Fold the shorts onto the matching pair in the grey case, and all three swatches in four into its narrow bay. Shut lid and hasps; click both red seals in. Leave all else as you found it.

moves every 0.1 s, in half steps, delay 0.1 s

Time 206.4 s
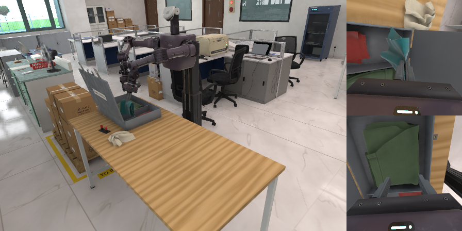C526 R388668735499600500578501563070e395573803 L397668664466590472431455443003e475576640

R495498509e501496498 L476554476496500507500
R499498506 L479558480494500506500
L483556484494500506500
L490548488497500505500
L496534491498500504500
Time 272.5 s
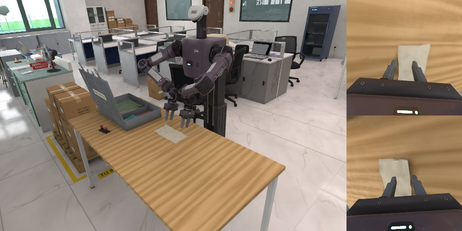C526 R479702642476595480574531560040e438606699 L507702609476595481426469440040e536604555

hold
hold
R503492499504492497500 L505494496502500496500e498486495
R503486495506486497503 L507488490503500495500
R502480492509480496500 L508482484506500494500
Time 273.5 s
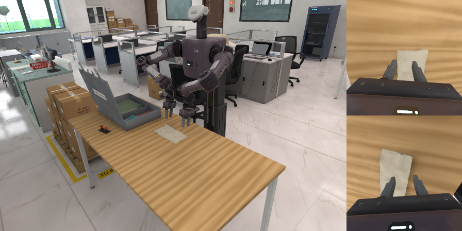C526 R479695639488598487554518582045e436600696 L510695603486598489424482437040e542596548

R504484488513470493500 L511480479507500490500
R504484488511472492500 L512478477508500489500
R505486487511470492500 L513478475510500490500
R505490487510470494500 L512480477509500491500
R507494488509470496500 L514480478506500492500
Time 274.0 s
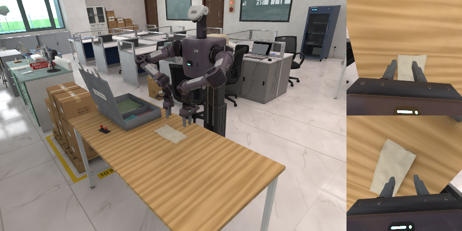C526 R480691635498600496529505596048e435596689 L512690596496600497423495437040e551590543

R505498487508470498503 L513480475504500493500
R504498484504470497500 L513480475
R504498484501468498500 L512478473
R504498484500468500500 L512478473
R504500484500468500500 L512480473
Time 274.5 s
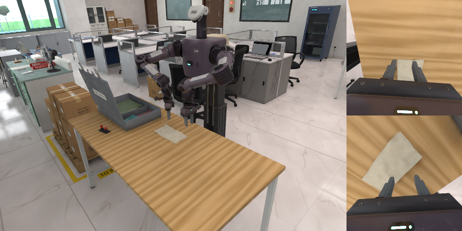C526 R481690631500600500499500600051e436594683 L515684589500600500423500437040e559585539

R505500482500468500500e505490473 L513480471
R506500480499468502500 L515480472e531478494
R507498479499468502500 L513480471
R508498481500468500500 L515480472
R506498480498468499500 L516480470
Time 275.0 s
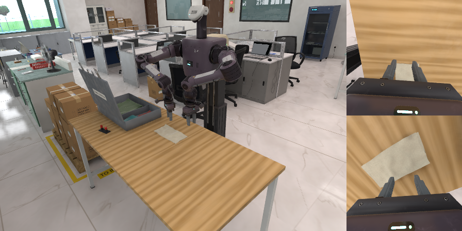C526 R482690625500600501469499595051e437592676 L519679580500600500423500437040e568580537

R507498479498468499500 L516480470500500500500
R507500479500468500500 L516480470
R509500480500470500500 L515480472
R507498483500476500500 L513484475
R504498488500482500500 L509488482
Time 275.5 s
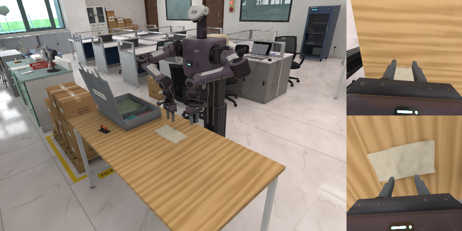C526 R484690619500600500442500581051e439591669 L523674571500600500423500437040e580577536

R502500496500490500500 L505492491
hold
hold
hold
R501498503
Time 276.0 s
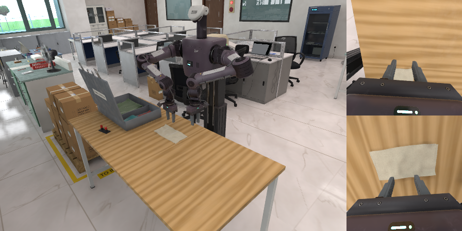C526 R484691618500600501437500578051e440591667 L524673569500600500423500437040e583576536

R500498504
L498498504
hold
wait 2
R496512503
R493526501498498499497
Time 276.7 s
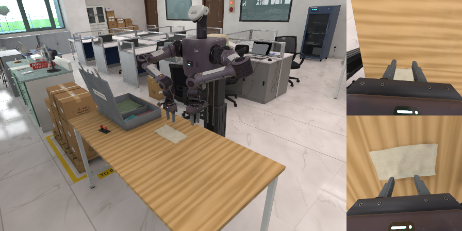C526 R484690618500600501437500578051e440591668 L523673569500600500423500437040e583576536

R489540499
R489550499
R491554500
R493554501499500502497
R497552501e512522490
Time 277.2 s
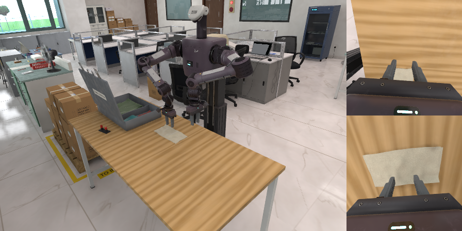C526 R481702617501600500436500577048e441597668 L523673569500600500423500437040e583576536

R499552502
R501544503
R501532503
R502516501
hold
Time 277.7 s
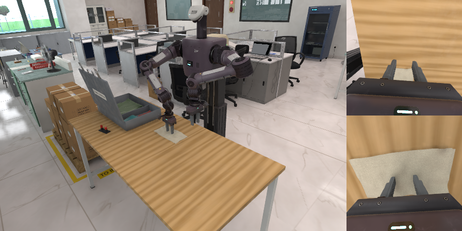C526 R481715617500600500436500577045e444603666 L524673569500600500423500437040e583576536

hold
hold
R498500504
R498502504
R501502503
R501502503
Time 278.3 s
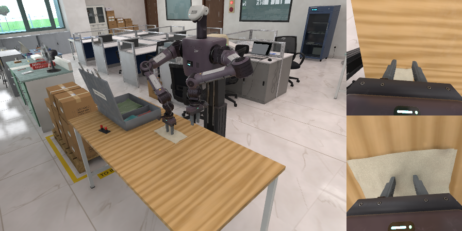C526 R481716617500600500436500577045e445603666 L524673569500600500423500437040e583576536

R501502503
R501504503
hold
R501502503
hold
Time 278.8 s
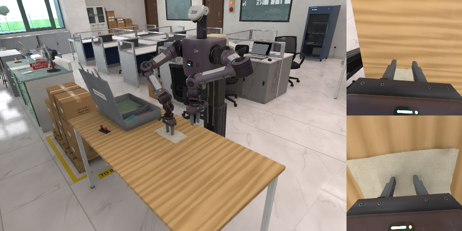C526 R481717617500600500436500577045e445604666 L524673569500600500423500437040e583576536

R501502503
R499502502
R501502503
R501504503 L501500503
hold
R501504503498500499494
hold
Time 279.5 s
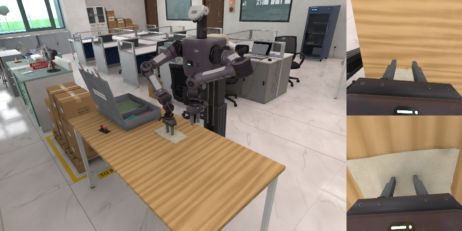C526 R481718617500600500436500577045e445604666 L524673569500600500423500437040e583576536

R501504503500500500493
R501504503500500500504
R501504503500500500510
hold
R500504504500500500496
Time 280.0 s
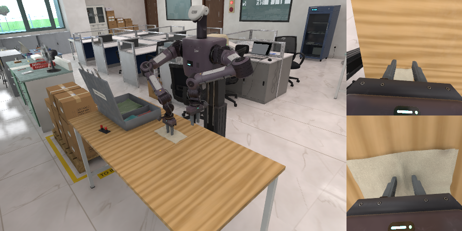C526 R481718617500600500436500577038e445604666 L524673569500600500423500437040e583576536

hold
R498506504
hold
R500504504
hold
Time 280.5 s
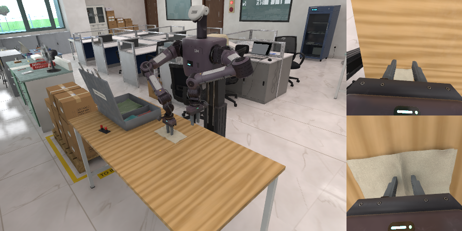C526 R481718617500600500436500577034e445604666 L524673569500600500423500437040e583576536

R500506504500500500494
hold
hold
hold
R500504504500500500494
hold
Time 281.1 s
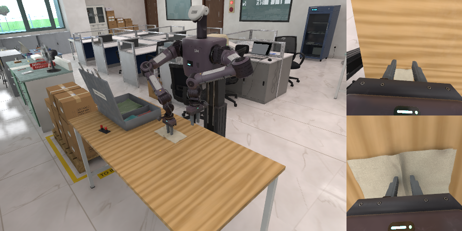C526 R481718617500600500436500577029e445604666 L524673569500600500423500437040e583576536

R500506504
hold
R500506504500500500495
R500504504
hold
R500506504
R500506504500500500494
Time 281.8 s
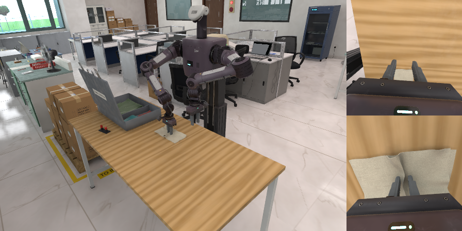C526 R481718617500600500436500577019e445604666 L524673569500600500423500437040e583576536

hold
hold
R500504504
R500504504500500500496
hold
R501506503
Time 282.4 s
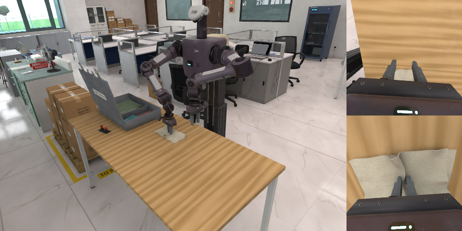C526 R481718617500600500436500577010e445604666 L524673569500600500423500437040e583576536

hold
R500506504500500500496
R500504504
R500504504500502500504
R499500502500500500500
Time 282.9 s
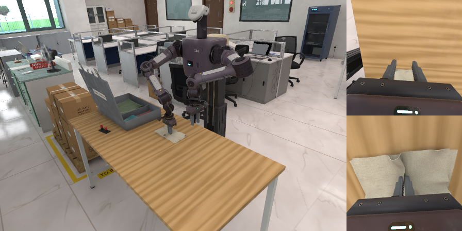C526 R481718616500600500436500577003e445604666 L524673569500600500423500437040e583576536

hold
hold
hold
hold
R501500503500500500507
hold
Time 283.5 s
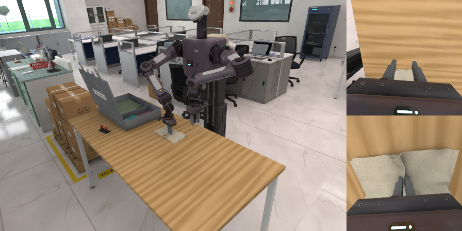C526 R481717616500600500436500577006e445604666 L524673569500600500423500437040e583576536

R501502503
hold
R501502503500500500508
hold
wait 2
R500502504500500500507
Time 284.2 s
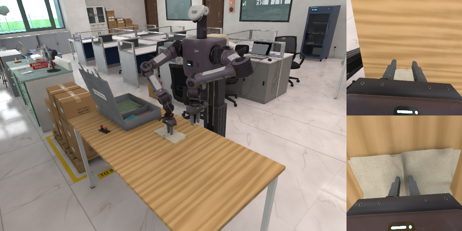C526 R481717616500600500436500577020e445604665 L524673569500600500423500437040e583576536

hold
hold
hold
R501502503500500500507
hold
hold
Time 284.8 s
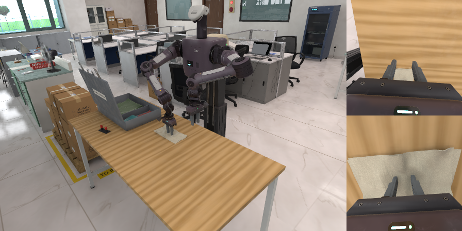C526 R481717616500600500436500577033e445604665 L524673569500600500423500437040e583576536

hold
R499502502498500499506
hold
hold
hold
R500502504500500500507
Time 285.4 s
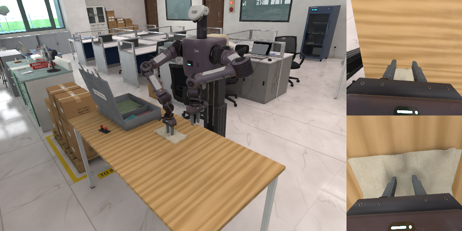C526 R481717616500600499436501577039e445604666 L524673569500600500423500437040e583576536

hold
hold
hold
R498502504500500500506
hold
hold
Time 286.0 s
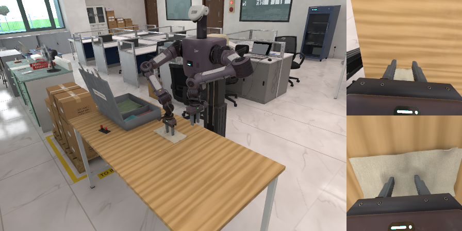C526 R481717616500600499436501577051e445604666 L524673569500600500423500437040e583576536

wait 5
R500504504
R500506504
R498510504
hold
hold
R498512504
hold
hold
hold
hold
R500510504500500500494
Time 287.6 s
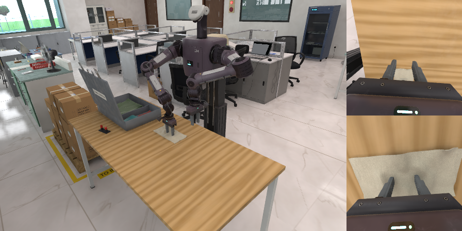C526 R481718616500600500436500577051e445604665 L524673569500600500423500437040e583576536

hold
hold
R498512504
hold
hold
R500510504500502500494
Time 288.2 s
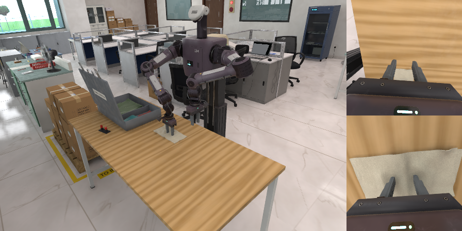C526 R481718616500600500436500577046e446604665 L524673569500600500423500437040e583576536

hold
R499512506500500500500
hold
R499512506500500500495
R500510504
hold
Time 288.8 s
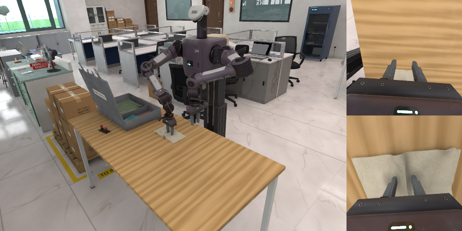C526 R481718616500600500436500577036e445604665 L524673569500600500423500437040e583576536

R500512504
R499512506500500500494
hold
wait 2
R499500502
hold
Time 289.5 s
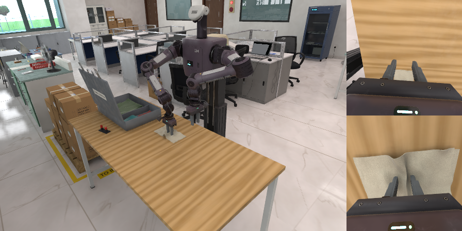C526 R481717616500600500436500577031e445604665 L524673569500600500423500437040e583576536

hold
hold
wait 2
R501504503
R501508503
R501510503
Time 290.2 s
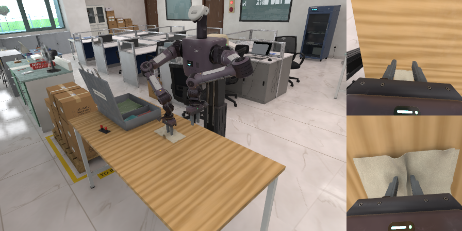C526 R481718616500600500436500577030e445604665 L524673569500600500423500437040e583576536

hold
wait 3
R501510503500500500492
hold
R501510503500500500492
hold
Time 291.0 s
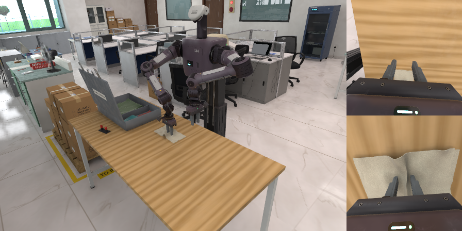C526 R481718616500600500436500577030e446604665 L524673570500600500423500437040e583576536

hold
hold
R500510504500500500493
hold
R499510506500500500494
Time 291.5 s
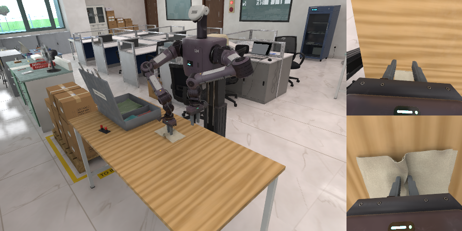C526 R481718616500600500436500577017e446605665 L524673569500600500423500437040e583576536

hold
R499510506500500500495
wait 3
R500512504
hold
hold
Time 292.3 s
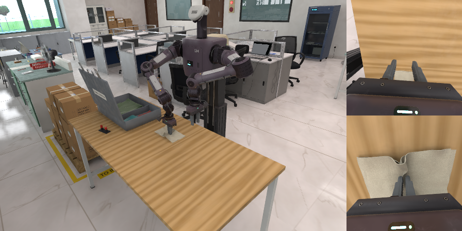C526 R481718616500600499436500577006e446604665 L524673569500600500423500437040e583576536

R500510504
hold
hold
hold
hold
hold
R500512504
hold
hold
R500510504
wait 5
R500512504
hold
hold
R500510504
hold
hold
hold
hold
R500512504
hold
R500510504
hold
hold
hold
R500512504
hold
R500510504
hold
hold
hold
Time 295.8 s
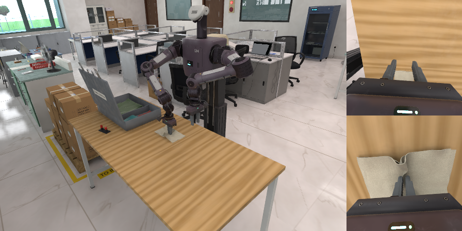C526 R481718616500600499436500577006e446605665 L524673569500600500423500437040e583576536

hold
R500512504
hold
hold
R500510504
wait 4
R500512504
hold
hold
R500510504
hold
hold
hold
R500508504
R500506504
R500502504
hold
R501502503500500500495
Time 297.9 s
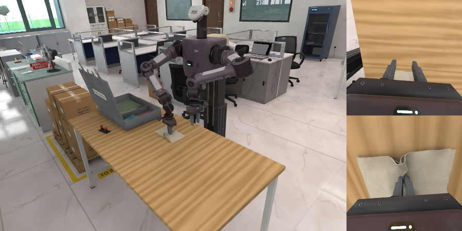C526 R481717616500600500436500577005e445604665 L524673569500600500423500437040e583576536

hold
R501500503
R500498504
R501494503
R501488503
R501478503
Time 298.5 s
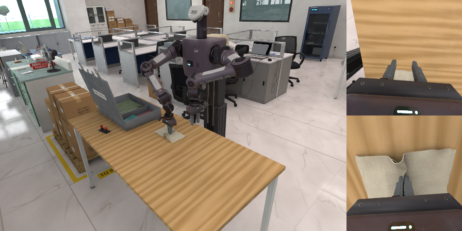C526 R481717616500600500436500576002e445604666 L524673569500600500423500437040e583576536

R501470503
R499464502
R499456502
R501450503
R501444503
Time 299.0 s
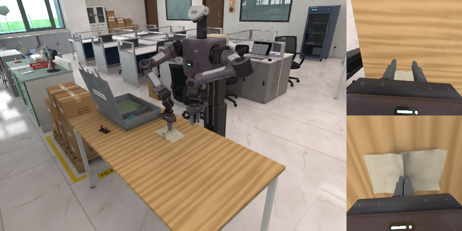C526 R481708616500600499436500577002e443600667 L524673569500600500423500437040e583576536

R501438503
R501434503
R501434503
R501434503
R501438503e493462501
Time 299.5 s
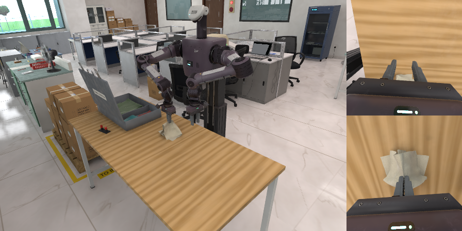C526 R481691616500600499436501577002e439591669 L524673569500600500423500437040e583576536

R500446504
R501466503
hold
hold
hold
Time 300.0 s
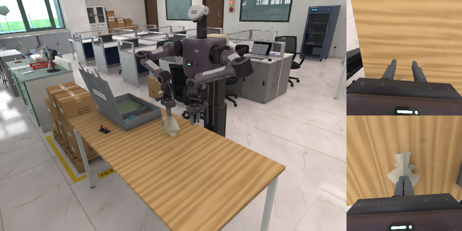C526 R481680616500600500436500577002e438585670 L524673569500600500423500437040e583576536

hold
hold
R501500503
hold
hold
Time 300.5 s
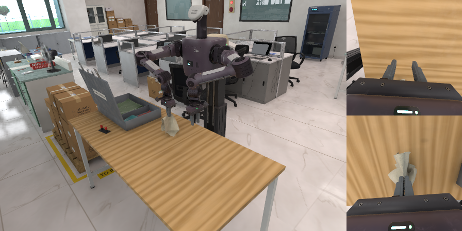C526 R481680616500600500436500577002e438585669 L524673569500600500423500437040e583576536

R498498504500502500500
R492488511499508502500e494480508
R483474520496514503500e491464518
R473460526496520503500e484462535
R464452533496526503500e482464547
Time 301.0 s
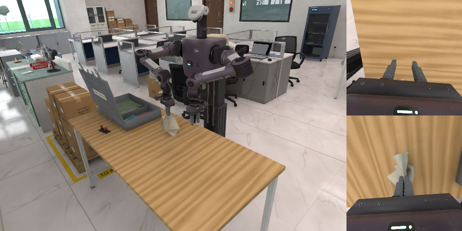C526 R479678618499600498440500580002e437581672 L524673569500600500423500437040e583576536

R462452537496530503500e485452549
R463456535496530503500e487450550
R462464537496528503500
R461470536496528503500
R460480533496530503500
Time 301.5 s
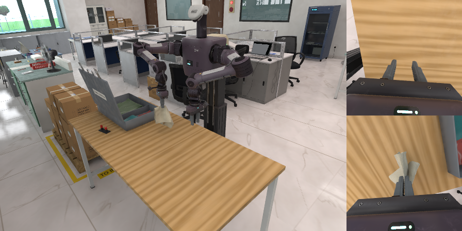C526 R469666627496600495463503593002e433570686 L523673569500600500423500437040e583575536

R460488533494530503500
R460494533494528503500
R462494534495528502500
R462494534493530501500
R462496534493528501500
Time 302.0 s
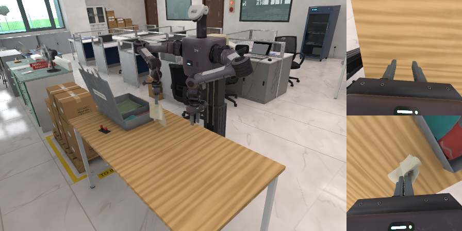C526 R458662635492599492490507599002e432569703 L523673570500600500423500437040e583575536

R460496533493528501500
R458496532492528502500
R458496532492530502500
R460496533493530501500
R458496532493528501500
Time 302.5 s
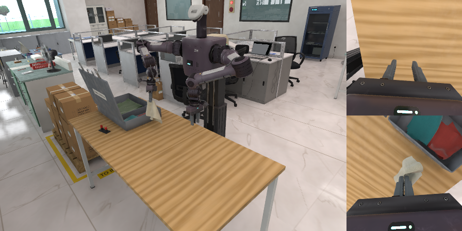C526 R446662644488598487518515597002e435571720 L523673570500600500423500437040e583575536

R456496531493528501500
R456496531493528501500
R454498532492528502500
R452498531492530502500
R452498531493528501500
